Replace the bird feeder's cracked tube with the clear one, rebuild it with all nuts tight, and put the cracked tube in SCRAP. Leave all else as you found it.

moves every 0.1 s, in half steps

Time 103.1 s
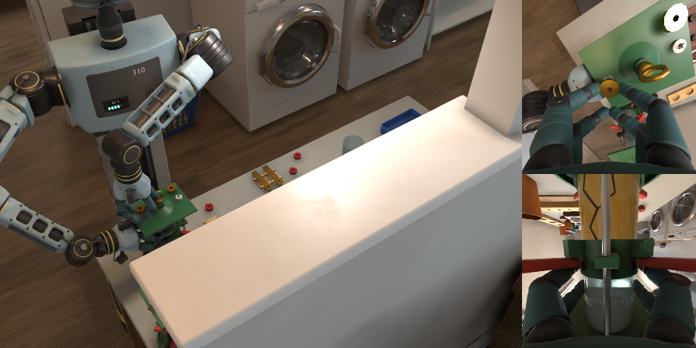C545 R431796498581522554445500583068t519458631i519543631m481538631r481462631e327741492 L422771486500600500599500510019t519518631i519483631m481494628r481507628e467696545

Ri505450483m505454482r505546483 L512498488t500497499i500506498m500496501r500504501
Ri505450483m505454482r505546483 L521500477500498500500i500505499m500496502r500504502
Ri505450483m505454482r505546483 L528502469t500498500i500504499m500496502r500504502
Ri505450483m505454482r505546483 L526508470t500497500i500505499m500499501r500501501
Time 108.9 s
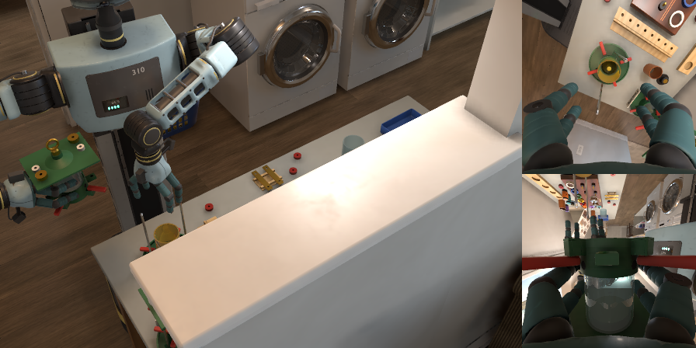C545 R383743490582521554445500583070t518458631i519544631m481539631r481461631e291729520 L432768498500600500587500451083t519550631i519450631m481451631r481550631e483692553

Ri504479498m504482498r504517498
Ri504479498m504482498r504517498
Ri504479498m504482498r504517498 L503506505500498500500
Ri504479498m504482498r504517498 L505520505500494500500
Ri504479498m504482498r504517498 L505540505502492500500
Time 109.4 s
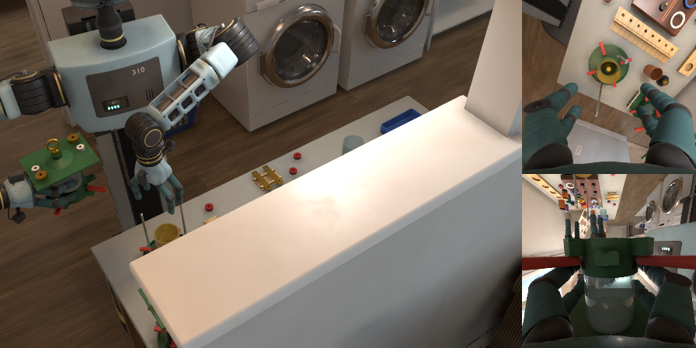C545 R383743490582521554445500583070t518458631i519544631m481539631r481461631e291729520 L432770499500600500588500452083t519550631i519450631m481451631r481550631e483693553

Ri504479498m504482498r504517498 L505562505
Ri504479498m504482498r504517498 L503582505500498500500
Ri504479498m504482498r504517498 L501600504
Ri504479498m504482498r504517498 L501610504
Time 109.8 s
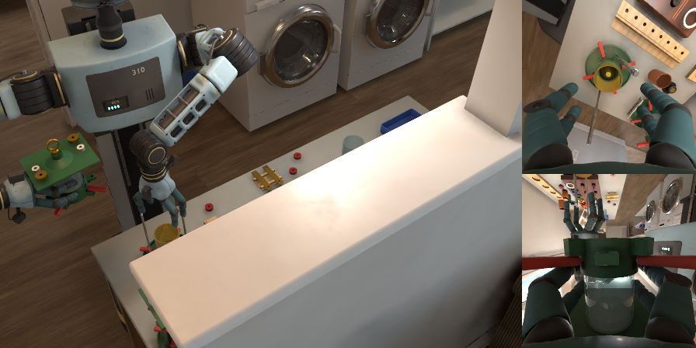C545 R383743490582521554445500583070t518458631i519544631m481539631r481461631e291729520 L433785499500600501589500454083t519550631i519450631m481451631r481550631e482697549

Ri504479498m504482498r504517498 L501616504
Ri504479498m504482498r504517498 L501612504
Ri504479498m504482498r504517498 L501602504
Ri504479498m504482498r504517498 L501582504t500490500i500511500m500512500r500490500
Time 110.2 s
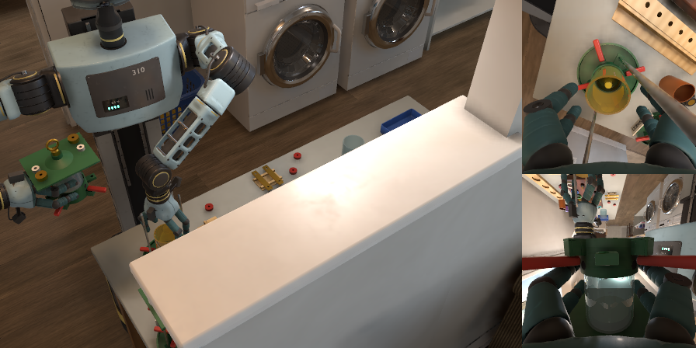C545 R383743489582521554445500583070t518458631i519544631m481539631r481461631e291729520 L433804499500600501589500454083t519550631i519451631m481451631r481550631e480707544

Ri504479498m504482498r504517498 L501556504t500488500i500513500m500513500r500489500
Ri504479498m504482498r504517498 L499530504t500489500i500512500m500512500r500489500
Ri504479498m504482498r504517498 L501512504t500489500i500512500m500512500r500489500
Ri504479498m504482498r504517498 Lt500495500i500505500m500505500r500489500
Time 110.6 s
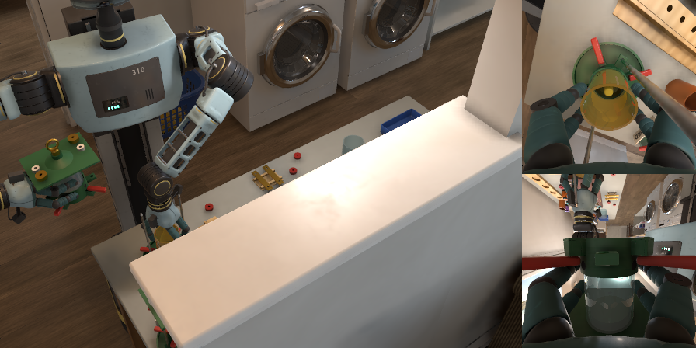C545 R383743490582521554445500583070t518458631i519544631m481539631r481461631e291729520 L433809499500600500589500454056t519536631i519464631m481464631r481537631e479711542

Ri504479498m504482498r504517498 L502500502t499500500i500499500m500499500r500495500
Ri504479498m504482498r504517498 Lt500495499i500509499m500509499r500493499
Ri504479498m504482498r504517498 Lt500488498i500520497m500520497r500484497
Ri504479498m504482498r504517498 L502500502500498500500t500482496i500529493m500529493r500475494
Ri504479498m504482498r504517498 L502498502
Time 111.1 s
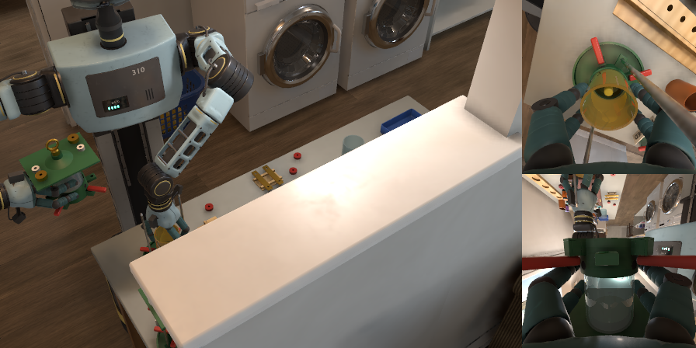C545 R383743490582521554445500583070t518458631i519544631m481539631r481461631e291729520 L433810499500600500589500454053t519534631i519465631m481465631r481535631e479711542

Ri504479498m504482498r504517498
Ri504479498m504482498r504517498 Li500526494m500526494
Ri504479498m504482498r504517498
Ri504479498m504482498r504517498
Ri504479498m504482498r504517498
Ri504479498m504482498r504517498
Ri504479498m504482498r504517498
Ri504479498m504482498r504517498 L502492502
R501496504500500502500i504479498m504482498r504517498 L501484504
Ri504479498m504482498r504517498 L501468504
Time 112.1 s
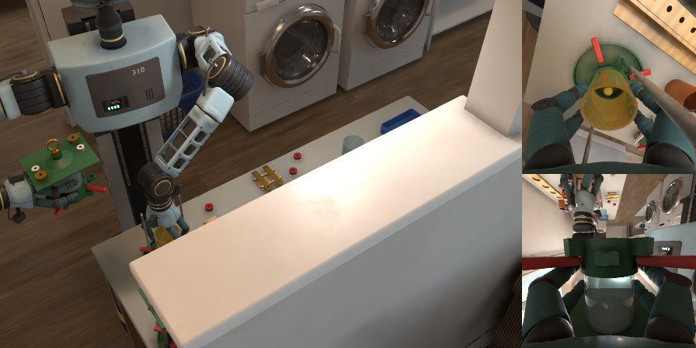C545 R383743489582521554445500583070t518458631i519544631m481539631r481461631e291729520 L433809499500600500589500454053t519534631i519465631m481465631r481535631e479710542

R501496504497500504500i504479498m504482498r504517498 L501452504
Ri504479498m504482498r504517498 L500424502
R503498505497500504500i504479498m503482498r504517498 L500398502
Ri503479498m503482498r503517498 L500380502
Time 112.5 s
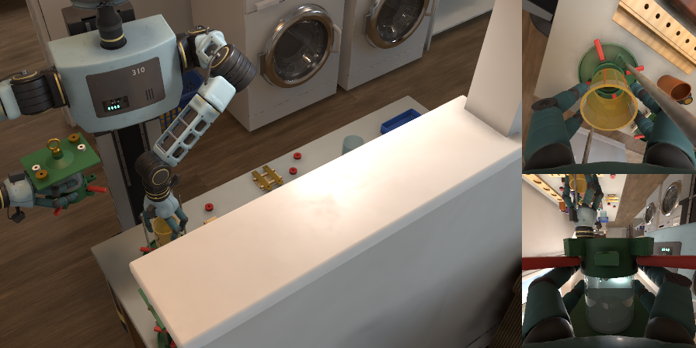C545 R383743490581523554445500583070t518458631i519544631m481539631r481461631e291729520 L433797499500600500589500455053t519534631i519465631m481465631r481535631e481704545

Ri503479498m503482498r503517498 L501372504e508440534
R501496504500500502500i503479498m503482498r503517498 L501368504
R501496504499500504500i503479498m503482498r503517498 L499368504
Ri503479498m503482498r503517498 L500370502
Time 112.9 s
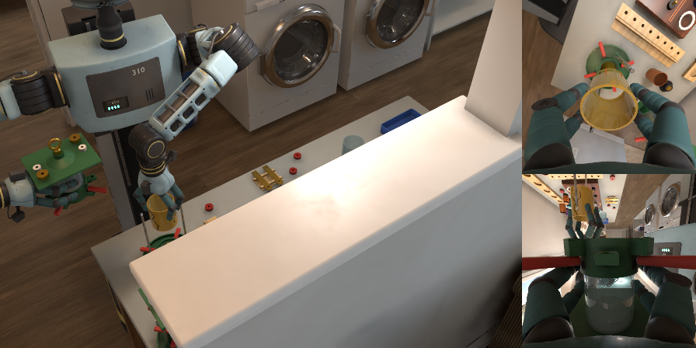C545 R383743490581524554445499583070t518458631i519544631m481539631r481461631e291729520 L433775499500600500589500455053t519534631i519465631m481465631r481535631e483694551

Ri503479498m503482498r503517498 L502374502
R501496504498500500500i503479498m503482498r503517498 L507390505
Ri503479498m503482498r503517498 L514412511500498500500
Ri503479498m503482498r503517498 L540446524500494500500
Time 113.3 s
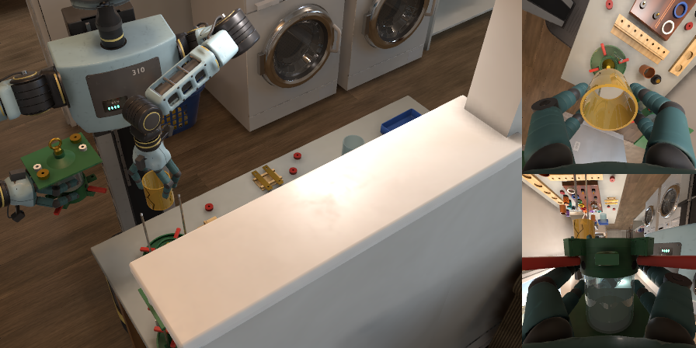C545 R383743490581525554445499583070t518458631i519544631m481539631r481461631e291729520 L433756499500600500589500455053t519534631i519465631m481465631r481535631e483688556

Ri503479498m503482498r503517498 L570472540500488500500
Ri503479498m503482498r503517498 L601492558502484500500
Ri503479498m503482498r503517498 L619496568500480500500
Ri503479498m503482498r503517498 L628500574500480500500
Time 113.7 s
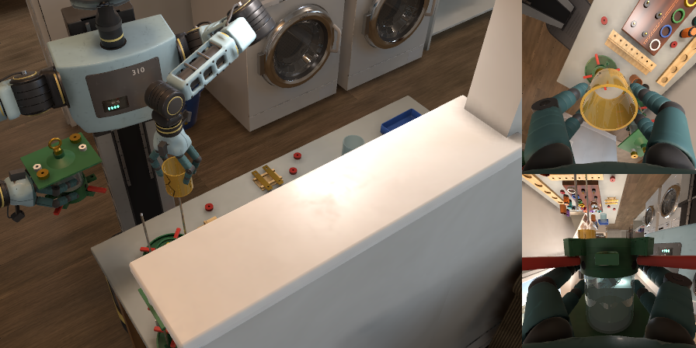C545 R383743490581525553445499583070t518458631i519544631m481539631r481461631e291729520 L448753507500600500593500462053t519534631i519465631m481465631r481535631e495686567

Ri503479498m503482498r503517498 L630498576500478500500e581508599
Ri503479498m503482498r503517498 L628500576502478498500e572516601
R500498502i503479498m503482498r503517498 L624500573502478498500e564524600
Ri503479498m503482498r503517498 L602502560502482498500e550526581
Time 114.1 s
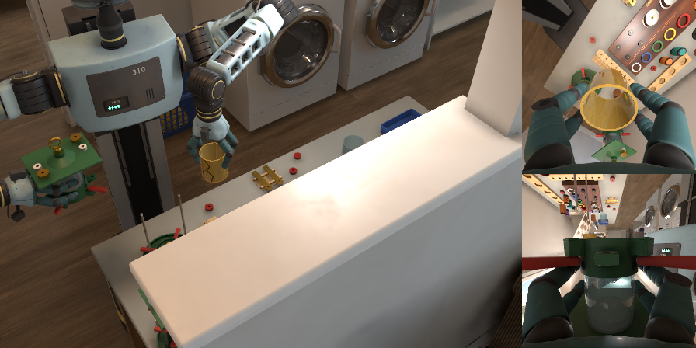C545 R383743490581525553445500583070t518458631i519544631m481539631r481461631e291729520 L470753519500600499597500474053t519534631i519465631m481465631r481535631e509689585

Ri503479498m503482498r503517498 L577500545502488498500
Ri503479498m503482498r503517498 L546500527
Ri503479498m503482498r503517498
Ri503479498m503482498r503517498
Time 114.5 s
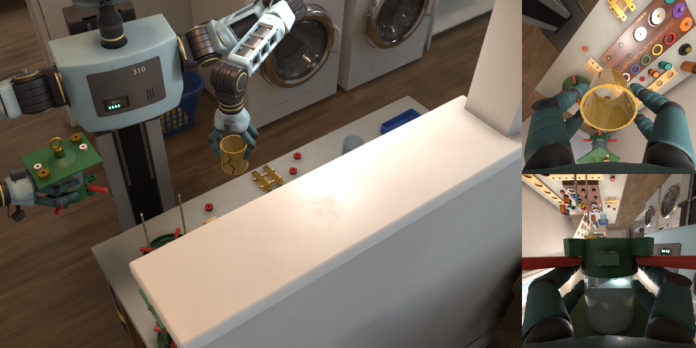C545 R383743490581525553445499583070t518458631i519544631m481539631r481461631e291729520 L480753524500600500598500479053t519534631i519465631m481465631r481535631e513692593

Ri503479498m503482498r503517498
Ri503479498m503482498r503517498
Ri503479498m503482498r503517498
Ri503479498m503482498r503517498
Ri503479498m503482498r503517498
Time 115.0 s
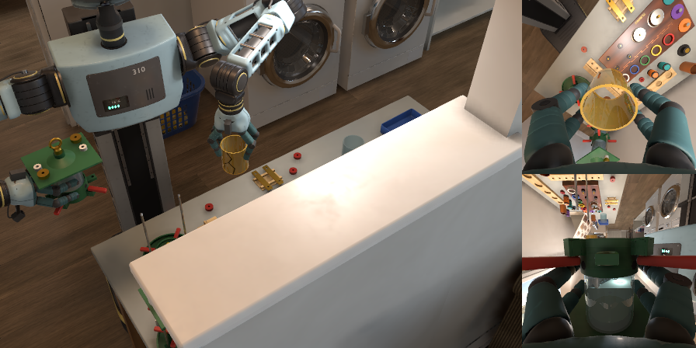C545 R383743490581525553445499583070t518458631i519544631m481539631r481461631e291729520 L480753524500600500598500479053t519534631i519465631m481465631r481535631e513692593

Ri503479498m503482498r503517498 L502500502
Ri503479498m503482498r503517498
Ri503479498m503482498r503517498
Rt500513499i503479498m503482498r503517498
Ri503479498m503482498r503517498
Ri503479498m503482498r503517498
Ri503479498m503482498r503517498
Ri503479498m503482498r503517498 B500503501
Ri503479498m503482498r503517498 B499512505
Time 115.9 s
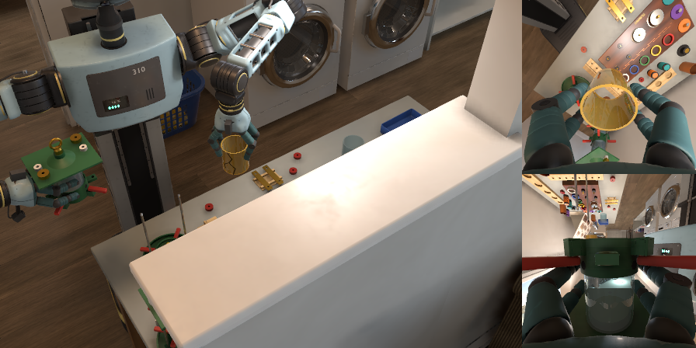C545 R384743490581525554445500583070t519458631i519544631m481539631r481461631e291729520 L480753524500600501598500479053t519534631i519465631m481465631r481535631e514692593

Ri503479498m503482498r503517498 L503500505 B499526511
Ri503479498m503482498r503517498 B498540516
Ri503479498m503482498r503517498 B498551520
Ri503479498m503482498r503517498 B497558523
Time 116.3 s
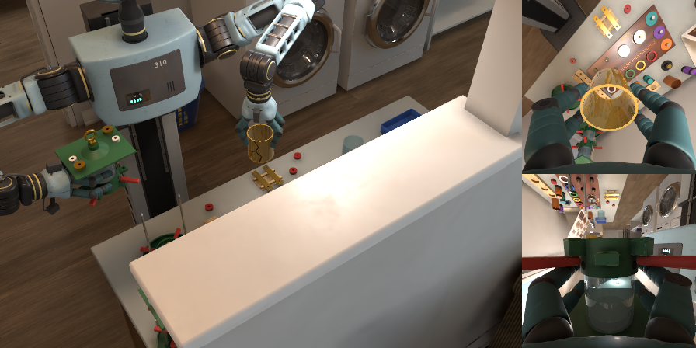C545 R405743498578525558441499580070t519458631i519544631m481539631r481461631e308729523 L500753537500600500599500484053t519534631i519465631m481465631r481535631e527692606

Ri503479498m503482498r503517498 B497560525
Ri503479498m503482498r503517498 B497558524
Ri503479498m503482498r503517498 B498552521
Ri503479498m503482498r503517498 B498543517
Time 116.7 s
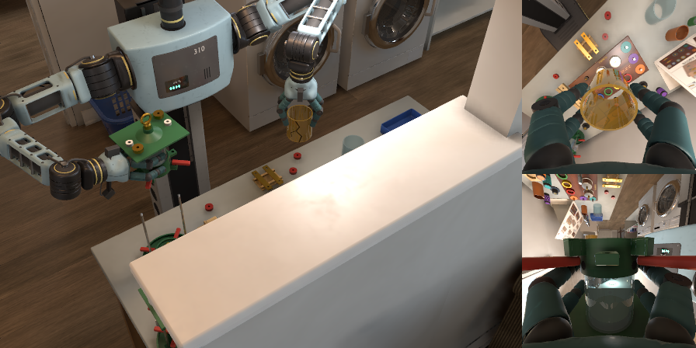C545 R433743510574526563435499576070t519458631i519544631m481539631r481461631e334729529 L525753556500600500600500491053t519534631i519465631m481465631r481535631e548692626

Ri503479498m503482498r503517498 B499530513
Ri503479498m503482498r503517498 B500516507
Ri503479498m503482498r503517498
Ri503479498m503482498r503517498 Lt499485497i500526493
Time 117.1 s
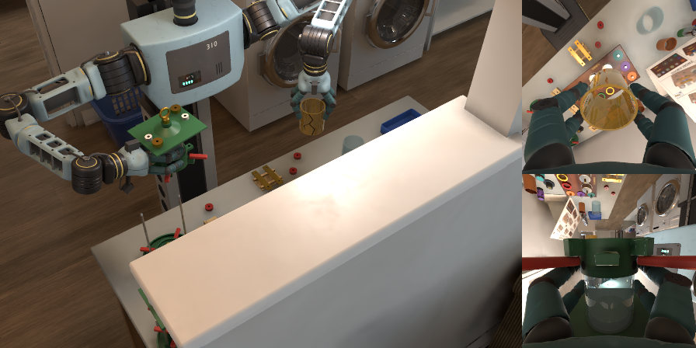C545 R440743513573525564434499575070t519458631i519544631m481539631r481461631e344729531 L531753560500600500600500493053t519534631i519465631m481465631r481535631e555691633

Ri503479498m503482498r503517498
Ri503479498m503482498r503517498
Ri503479498m503482498r503517498
Ri503479498m503482498r503517498
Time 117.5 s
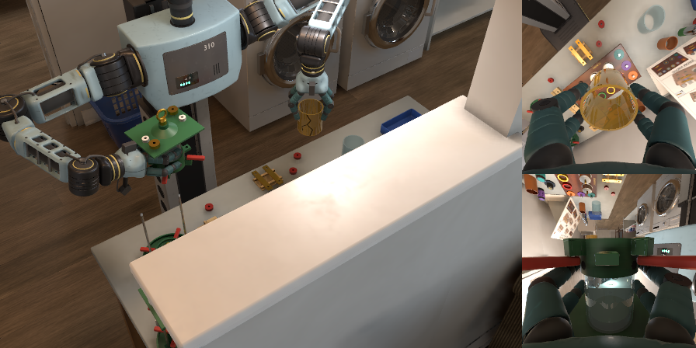C545 R440743513573525564434499575070t519458631i519544631m481539631r481461631e344729531 L531753560500600500600500493053t519535631i519465631m481465631r481535631e554692633

Ri503479498m503482498r503517498
Ri503479498m503482498r503517498
Ri503479498m503482498r503517498
Ri503479498m503482498r503517498
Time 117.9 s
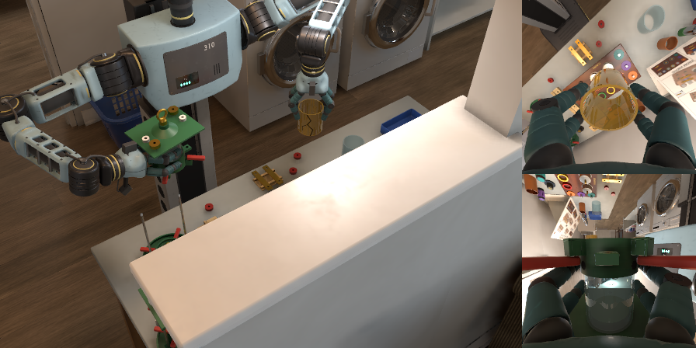C545 R439743513573525564434499575070t519458631i519544631m481539631r481461631e344729531 L531753560500600501600500493053t519535631i519465631m481465631r481535631e555692633

Ri503479498m503482498r503517498
Ri503479498m503482498r503517498
Ri503479498m503482498r503517498 L503498507
Ri503479498m503482498r503517498 L515498515500498500500
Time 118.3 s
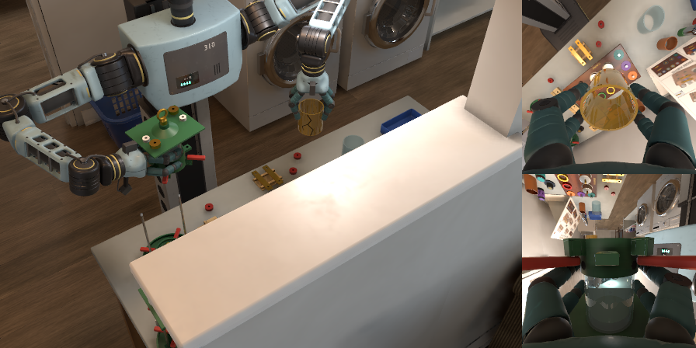C545 R440743513573525564434499575070t519458631i519544631m481539631r481461631e344729531 L531753560500600500600500493053t519535631i519465631m481465631r481535631e555692633

Ri503479498m503482498r503517498 L533498529500494500500e519528530
Ri503479498m503482498r503517498 L565500551500488500500e527550558
Ri503479498m503482498r503517498 L592500571500484500500e534574580
Ri503479498m503482498r503517498 L610500584500480500500e527582593
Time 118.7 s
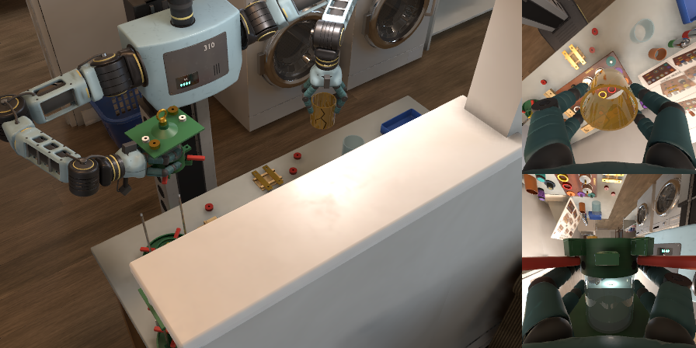C545 R439743513573525564434499575070t519458631i519544631m481539631r481461631e344729531 L542753568500600500600500499053t519535631i519465631m481465631r481535631e559699641

Ri503479498m503482498r503517498 L617500592500478500500e517582593
Ri503479498m503482498r503517498 L618500594500478500500e506576587
Ri503479498m503482498r503517498 L620502594500478498500
Ri503479498m503482498r503517498 L628514598500476498500
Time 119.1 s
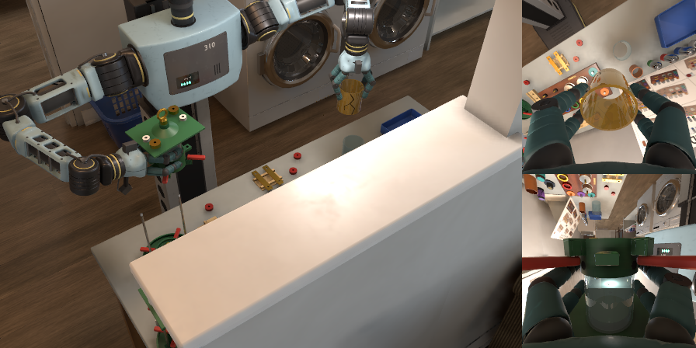C545 R440743513573525564434500575070t519458631i519544631m481539631r481461631e344729531 L563753583499600499599501512053t519535631i519465631m481465631r481535631e561713657

Ri503479498m503482498r503517498 L633530603502476498500
Ri503479498m503482498r503517498 L629554602502476498500
Ri503479498m503482498r503517498 L622574597502476498500
Ri503479498m503482498r503517498 L609586588502478498500
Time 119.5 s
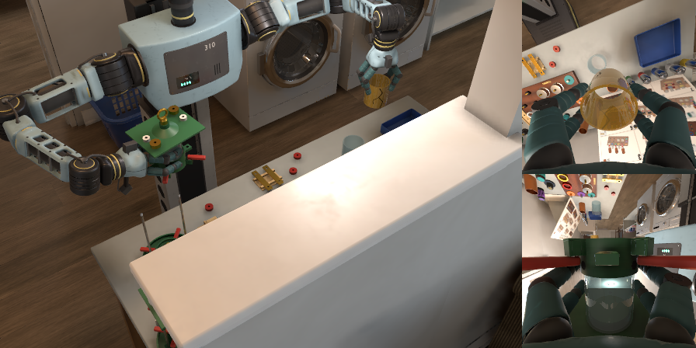C545 R440743513573525564434499575070t519458631i519544631m481539631r481461631e344729531 L585763600498600499597502526053t519535631i519465631m481465631r481535631e558727668

Ri503479498m503482498r503517498 L601590580503480496500
Ri503479498m503482498r503517498 L595590575503482496500e487524524
Ri503479498m503482498r503517498 L594588575501484496500e491514517
Ri503479498m503482498r503517498 L594588575500484498500
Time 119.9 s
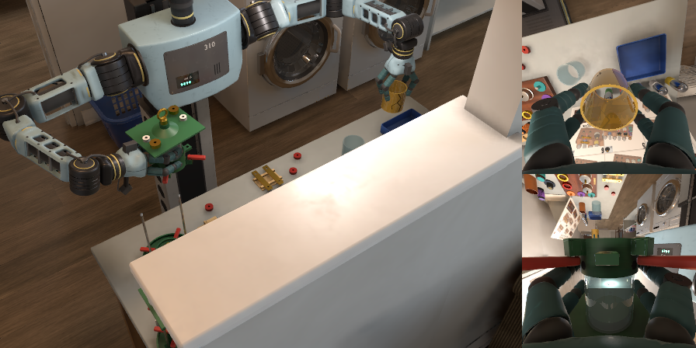C545 R440743513573525564434500575070t519458631i519544631m481539631r481461631e344729531 L601778612499600499593502536053t519535631i519465631m481465631r481535631e556733672

Ri503479498m503482498r503517498 L592588573500484498500
Ri503479498m503482498r503517498 L590586570501484496500
Ri503479498m503482498r503517498 L581584565501484496500
Ri503479498m503482498r503517498 L560586548501488496500
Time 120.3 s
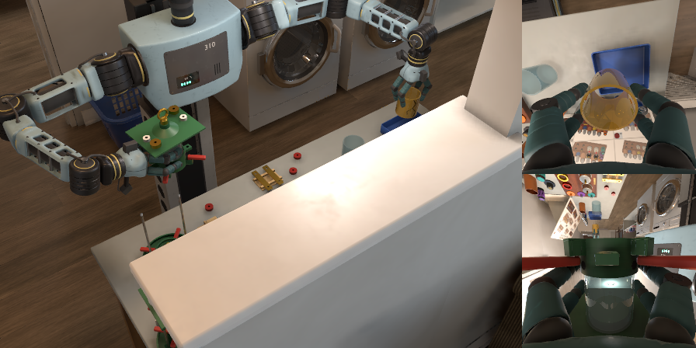C545 R440743513573525564434499575070t519458631i519544631m481539631r481461631e344729531 L616793623498600499590502544053t519535631i519465631m481465631r481535631e557732671

Ri503479498m503482498r503517498 L539584532501492496500
Ri503479498m503482498r503517498 L519560516
Ri503479498m503482498r503517498 L507532507
Ri503479498m503482498r503517498
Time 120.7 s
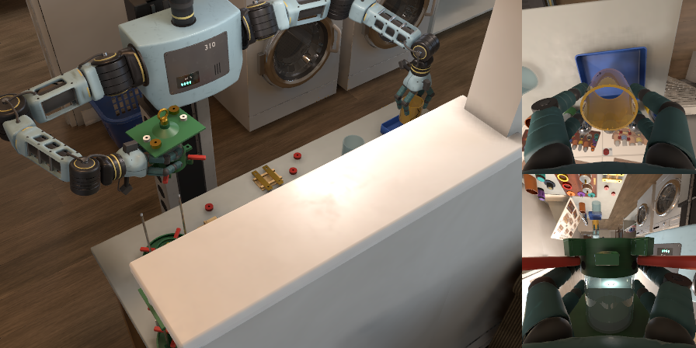C545 R440743513573525564434499575070t519458631i519544631m481539631r481461631e344729531 L620803626499600500588501547053t519535631i519465631m481465631r481535631e558731668

Ri503479498m503482498r503517498
Ri503479498m503482498r503517498
Ri503479498m503482498r503517498
Ri503479498m503482498r503517498
Ri503479498m503482498r503517498
Ri503479498m503482498r503517498
Ri503479498m503482498r503517498
Ri503479498m503482498r503517498
Ri503479498m503482498r503517498
Ri503479498m503482498r503517498 L496498499
